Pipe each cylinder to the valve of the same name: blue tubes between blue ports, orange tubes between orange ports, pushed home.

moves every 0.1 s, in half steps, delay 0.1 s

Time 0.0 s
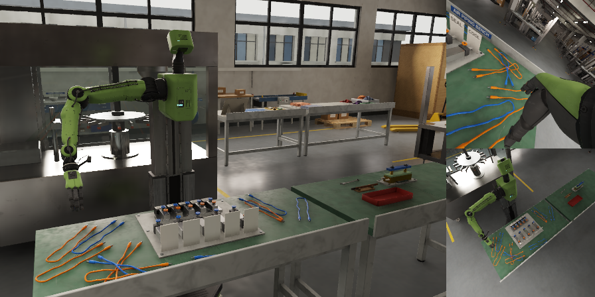C515 R352656605500600500543500410096t515488623i521606624m504606625r487607622e334552672

hold
Rm500498500
Ri498500500m500481499r500489501
Ri496500500m500456485r500458494
Ri495500500m502445462r502437467
Rm502460457r503450448
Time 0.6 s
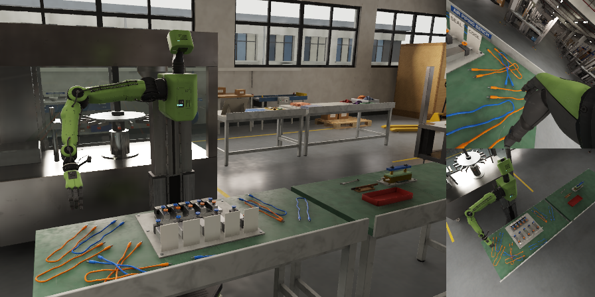C515 R352656605500600500543500410080t515488623i517606624m504560609r488562613e334552672

Ri498500500m502483470r502479458
Rm501496487r501496480
Rm500499494r500499493
Rt500501500i500499500m500500495r500500495
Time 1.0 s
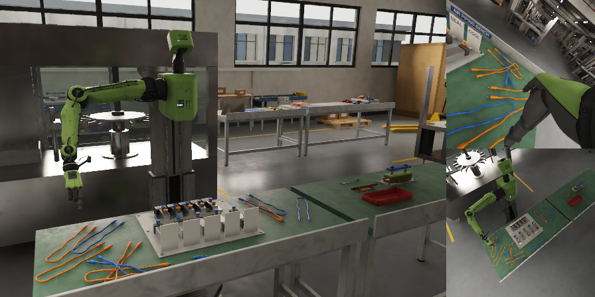C515 R352656605500600500543500410071t515488623i515605624m506543578r490539570e334552672

R500492489498502499500t500509501i500491501r500501496
R499482473496504500500t500514501i500488501
R499468453491506500500t500514499i500485495
R499456438487508499500t500512493i500486489
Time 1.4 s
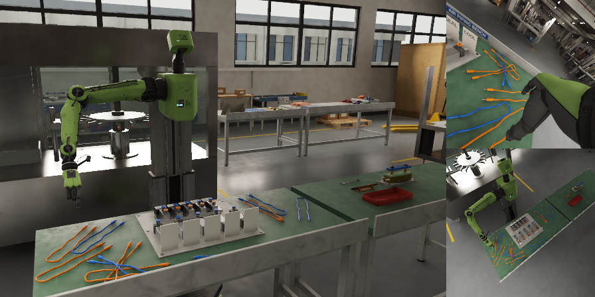C515 R351654601500600498541498409055t515499624i516594625m506544574r490540566e334551671

R497452437487510499500t500513485i500486483
R497454444489510500500t501510485i501489488
R498462455489506500500t501511489i501490494
R499472469492504499500t501512495i501491499
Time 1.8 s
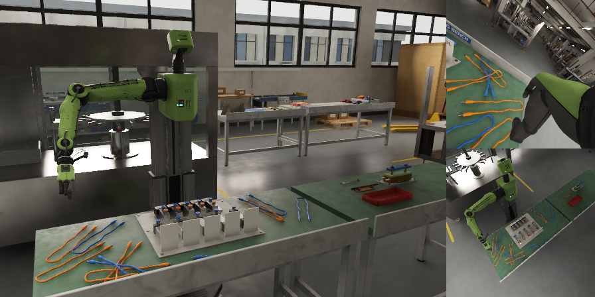C515 R350643587500599488535489407028t516516608i516574608m506544574r490540566e336548667

R498484484496504500500i501492500
R501494494t501509500
Rt500502500i500499499
Rt500502498i501492496m500500499r500500499
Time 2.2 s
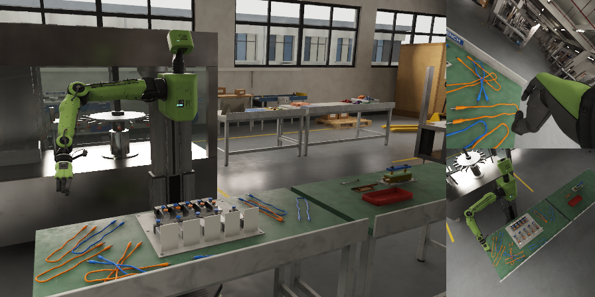C515 R350641584500599486533487407013t517527607i517567608m506544574r490540566e337547667

Rt500498500i500497500m500500501r500501500
Rt501502500m500500501r500500501
Rt501507498i501495499m500500499r500500499
Rt500503500i500501500m500501500r500499500 B495500503
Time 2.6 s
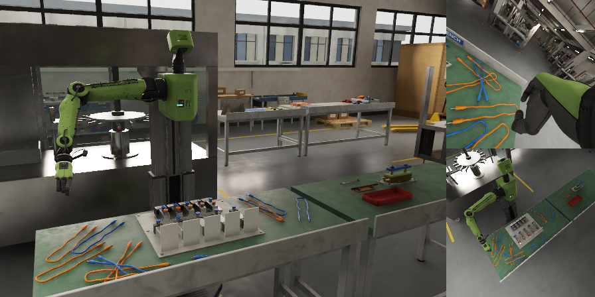C515 R350641584500599486533487407010t517528606i518564607m506543574r490540566e336547667

Rt500507497i501493497m500500499r500500499 B481500509
Rt500498501i499503501m500500501r500500501 B466499517
B456499522
B456499521
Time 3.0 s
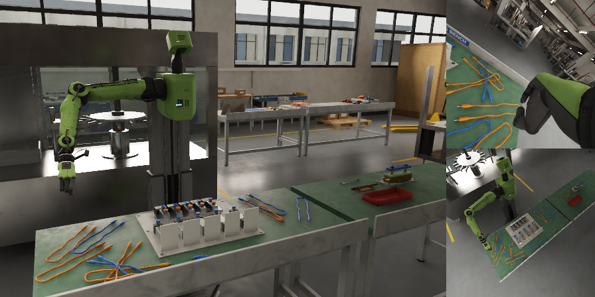C515 R352641591500599486538487408007t518531605i518562607m506543574r490540566e334547674

B463500516
B478500510
B494500506
B502500507
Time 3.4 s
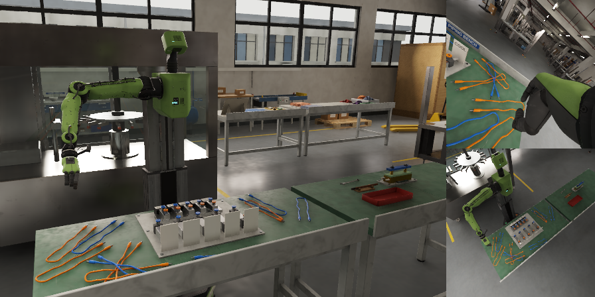C515 R351640600501599485541486410009t518530606i518564607m506543574r490540566e332547680

B502500513
B500500521
B500500528
B500500534
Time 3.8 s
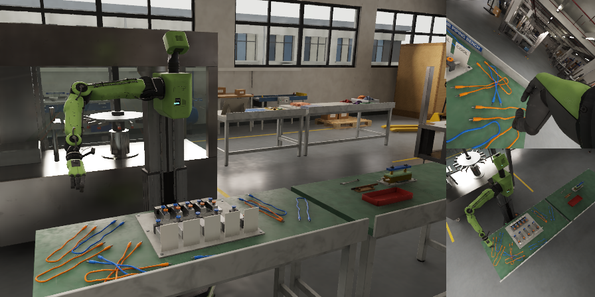C515 R363640594502599486546487412009t518530606i518564607m506543574r490540566e338547674

R503500499 B500500540
B500500546
B500500553
R504498502 B500500558
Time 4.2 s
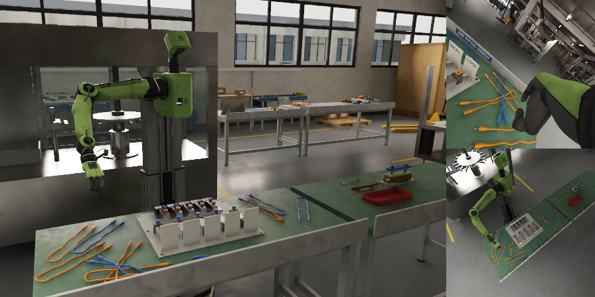C515 R383641587503599486556487418009t518530606i518564607m506543574r490540566e347547665

B500500563
B500500567
B500500571
B500500574
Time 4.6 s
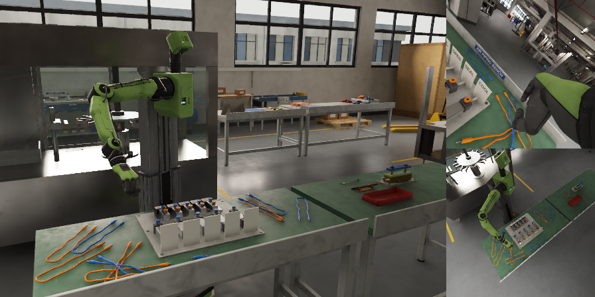C515 R425640582506599487573487433009t518530606i518564607m506543574r490540566e374547648

B500500577
R501498503 B500500579
B500500582
B500500584
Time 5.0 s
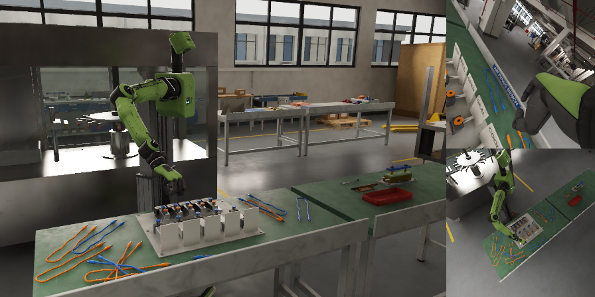C515 R464641585509599489585487450009t518530606i518564607m506543574r490540566e396547640

B500500583
B500500583
B500500583
R499498502 B500500582
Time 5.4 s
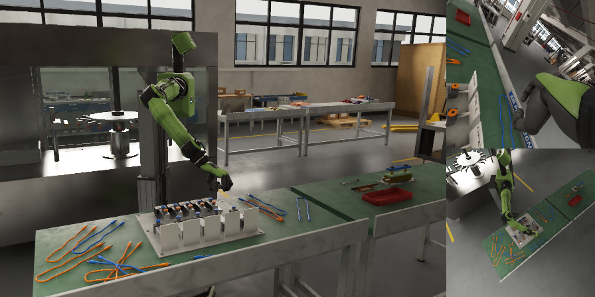C515 R514641602512599492596487476009t518530606i518564607m506543574r490540566e437547636

B500500579
B500500577
B500500574
B500500570
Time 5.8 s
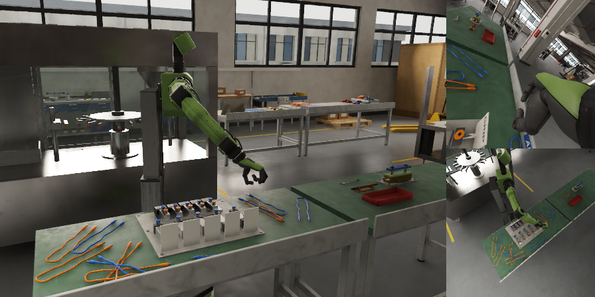C515 R550641627513599495599487499009t518530606i518564607m506543574r490540566e468547641

B500500566
B500500561
B500500556
R498500499 B500500550
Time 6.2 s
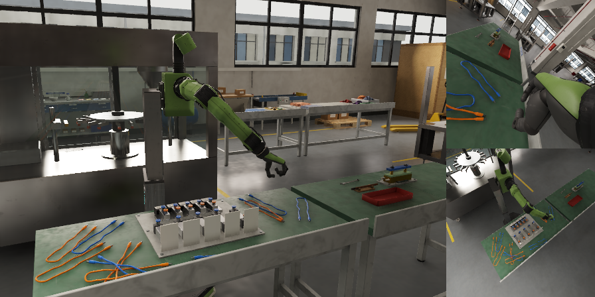C515 R574640652514599497597487518009t518530606i518564607m506543574r490540566e491547651

B500500545
B500500539
B500500533
B500500526
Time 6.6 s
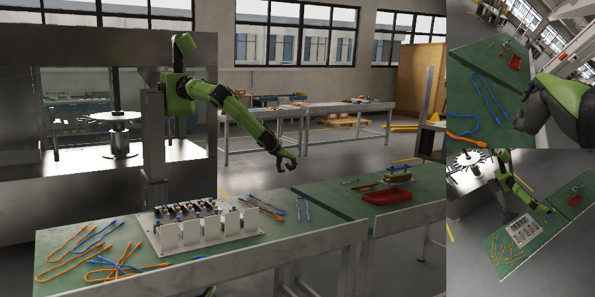C515 R586641669514599499595487529009t518530606i518564607m506543574r490540566e501547658

R499498497 B500500519
B500500512
R499500497
hold
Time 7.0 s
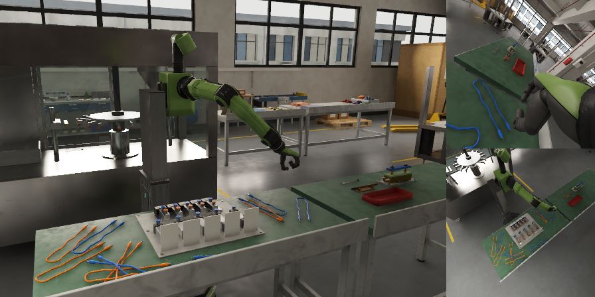C515 R591641677514599500593487534009t518530606i518564607m506543574r490540566e508547662

R498500499
hold
hold
hold
R500502500
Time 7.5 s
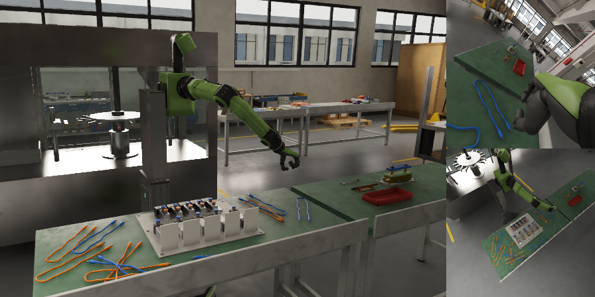C515 R590641676514599500593487534009t518530606i518564607m506543574r490540566e508547662

R500510500e500510500
R500520500e500520500
R500530500e500530500
R500540500e498538499
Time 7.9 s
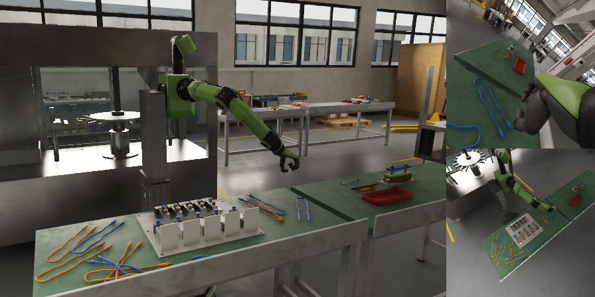C515 R590645676514599500593487534009t518530606i518564607m506543574r490540566e508552662

R502550501e496546498
R501556503e495548498
R502554501e496548498
R504548500e500544500
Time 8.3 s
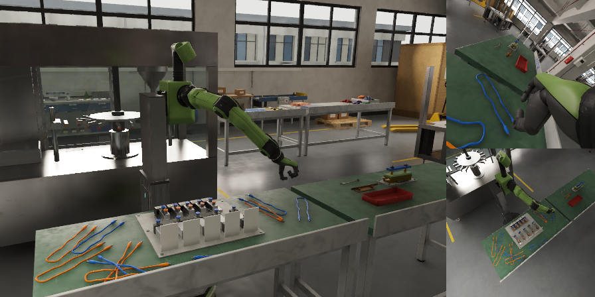C515 R590656676515599499593487533009t518530606i518564607m506543574r490540566e507562662

R506548501e500544500
R505548502e500544500
R505548502e500544500
R506550501e498544499
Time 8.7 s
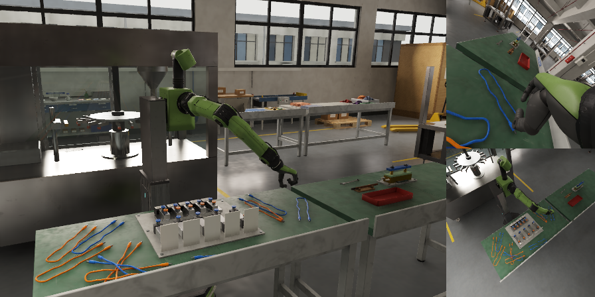C515 R590666676515599499593487533009t518530606i518564607m506543574r490540566e507572662

R504548500e500544500
R504550502e500544500
R504550502e500544500
R504550500e498544499
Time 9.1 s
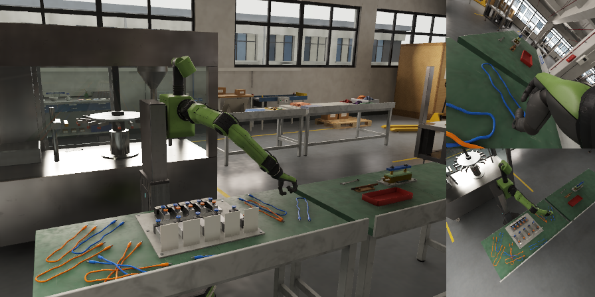C515 R590676676515599499593487533009t518530606i518564607m506543574r490540566e507582662

R506548501e500544500
R506548501e500544500
R506544501e502542501
R504536500e505536502
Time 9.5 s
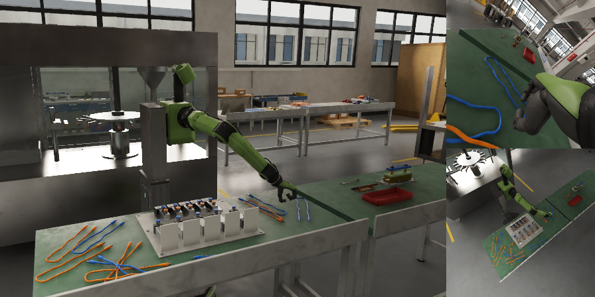C515 R590685676514599499593487534009t518530606i518564607m506543574r490540566e507592662

R504522502e504524502
R502508501
hold
hold
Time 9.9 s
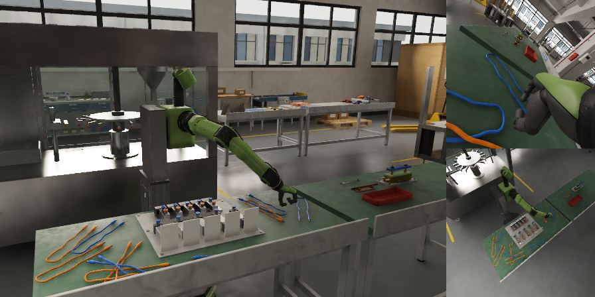C515 R591688676514599500593487534009t518530606i518564607m506543574r490540566e508595662

R497500501
hold
hold
R501500498502508496500
R504502495505516494500
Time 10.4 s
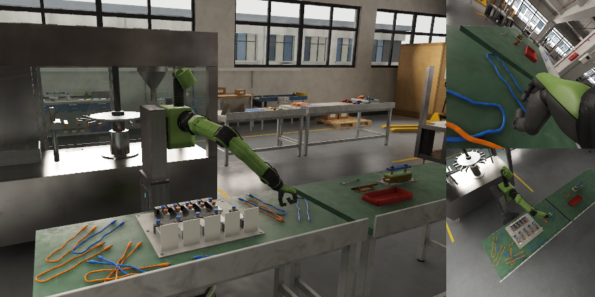C515 R591688676514599500593486533009t518530606i518564607m506543574r490540566e508595662

R506502492508524492500
R509502489509532491500
R509502489510534487500
R509502489510534487500
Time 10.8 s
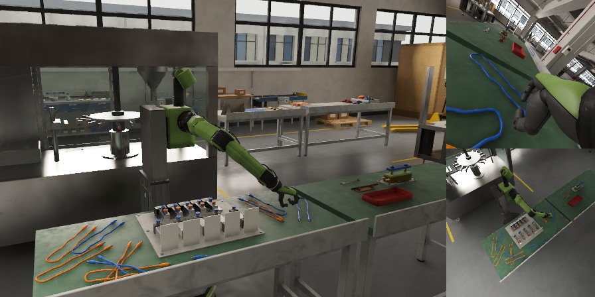C515 R593689674521598502597479513009t518530606i518564607m506543574r490540566e504599660

R507502490509534489500
R507502490511536490500
R509500491511536490500
R509500491511534490500
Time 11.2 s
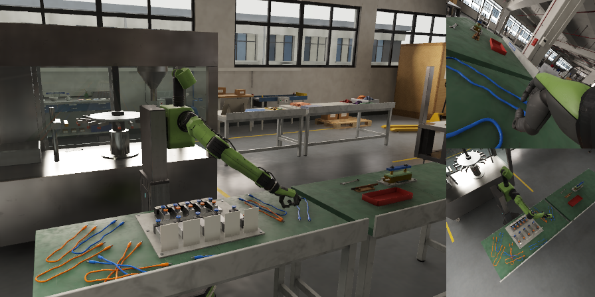C515 R594689672530595503594470484009t518530606i518564607m506543574r490540566e499607659

R507500490511534490500
R505500489511534490500
R504500491511534490500
R503500493513534490500
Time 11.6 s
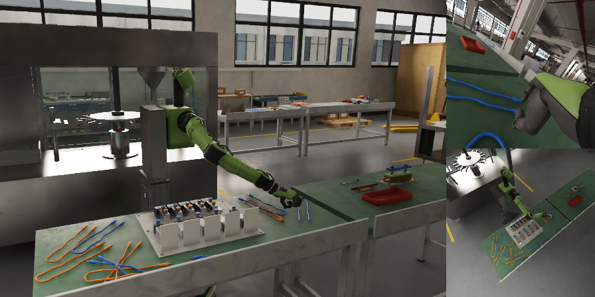C515 R596689669538592502584466458009t518530606i518564607m506543574r490540566e496615659

R503498493513534490500
R504498491512534492500
R504500491512534492500
R503500493514536493500
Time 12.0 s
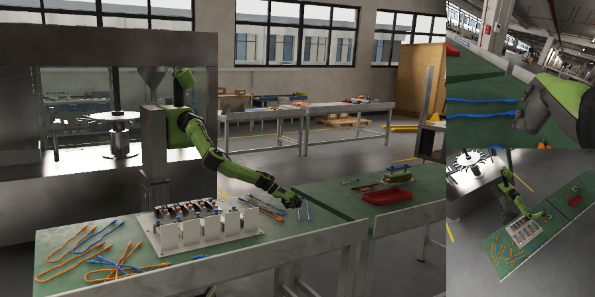C515 R597689667546589500565466432009t518530606i518564607m506543574r490540566e494626662

R501500492514536493500
R501500494513534495500
R499500493513534495500
R499498493513536495500
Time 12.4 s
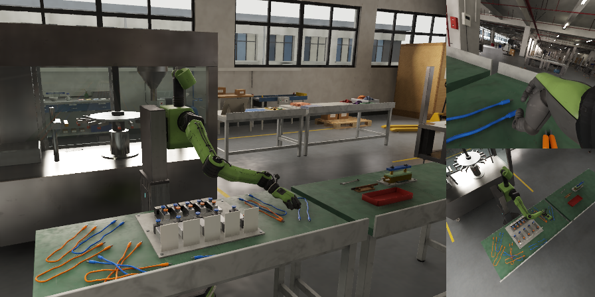C515 R597689666549587497546471416009t518530606i518564607m506543574r490540566e494633666

R499500493512536497500
R496500494512534497500
R495502496512534497500
R495502496512536497500
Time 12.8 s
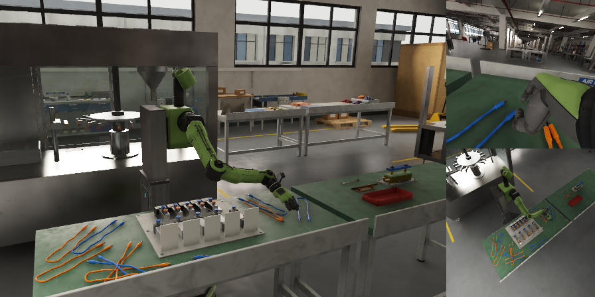C515 R597689664551586491520478404009t518530606i518564607m506543574r490540566e497640672

R494502495512536497500
R494502495512536497500
R493502497512536499500
R493500497512536499500
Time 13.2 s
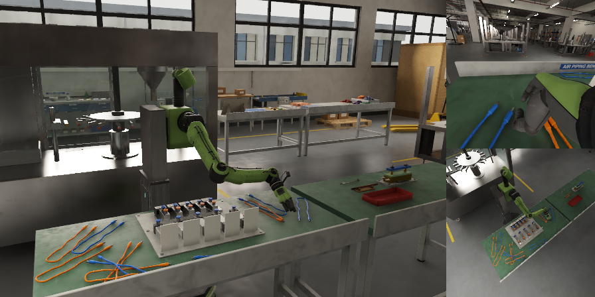C515 R595690663549586485489489401009t518530606i518564607m506543574r490540566e502645680

R492502499511536500500
R492502499511536500500
R489502500511536500500
R489500500510536502500
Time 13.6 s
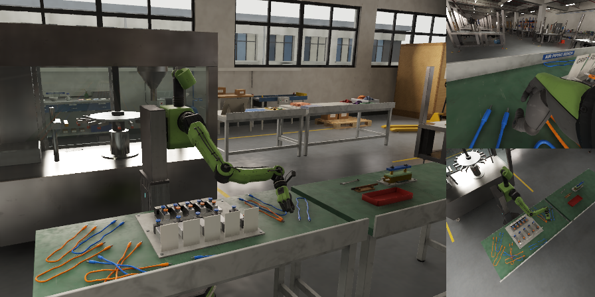C515 R594691663544587480462498407009t518530606i518564607m506543574r490540566e508647686

R488498501510536502500
R488498503510536502500
R487500505510536502500
R487500505509536504500
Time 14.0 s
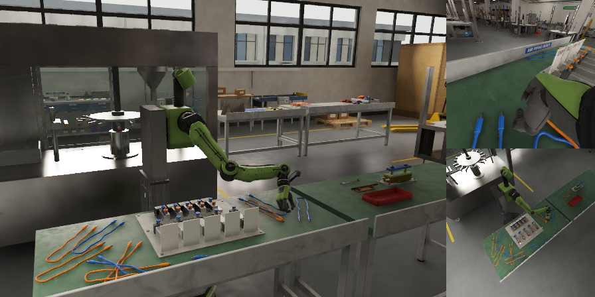C515 R591691663536590475438503421009t518530606i518564607m506543574r490540566e515646693

R483500508508536506500
R482504512508536506500
R482508512508532508500
R480508511508528508500
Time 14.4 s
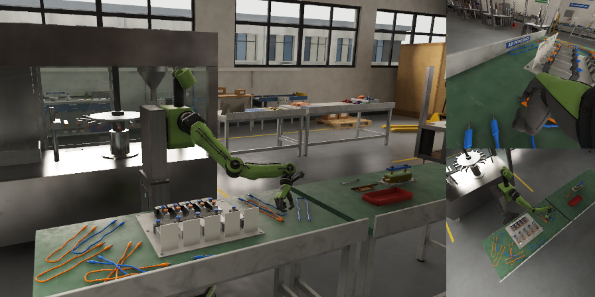C515 R587692665525593473420504441009t518530606i518564607m506543574r490540566e522643699

R482508512506522507500
R486508511504514506500
R493504506501508503500
R497502501
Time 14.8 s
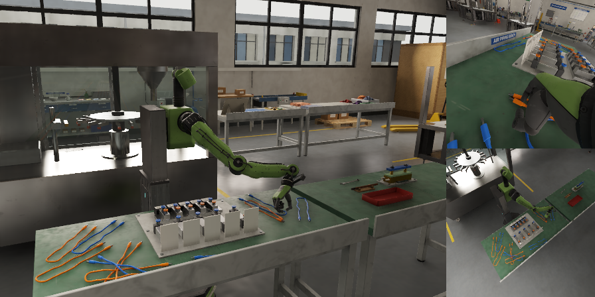C515 R584694667518594472413502451009t518530606i518564607m506543574r490540566e525642702

hold
hold
R504492502503510499500t499496500i499504500
R505486502503520497500t498489501i498512500
R507486503503524497500t497484507i497520509
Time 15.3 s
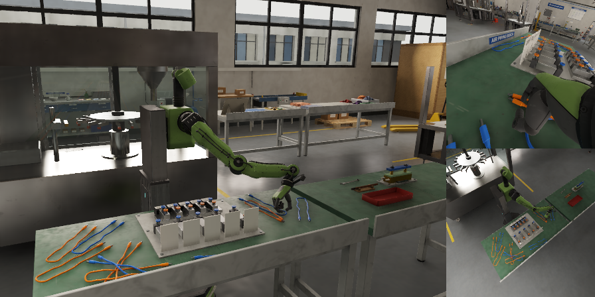C515 R584693667517595472411503454010t518529606i518565607m506543574r490540566e526640702

R504486506503524497500t498483514i498518516
R503484508505524498500t499486515
R500486509505522498500t500491509i500505506
R499490506503514499500i500502502
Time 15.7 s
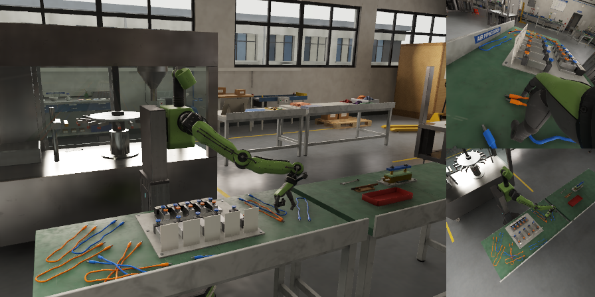C515 R585690668514595473404506471041t515509620i515587622m506543574r490540566e533633705

Rt500498501
hold
hold
R500502500500498500500
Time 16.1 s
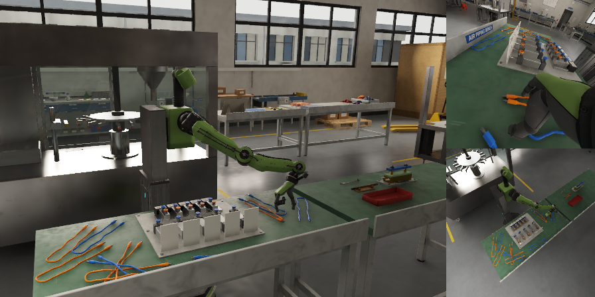C515 R585689669513595473403506477047t515504623i515589624m506543574r490540566e534631706

R499508502
R499512502498496499500
R499512502498496499500
R499510502498496499500
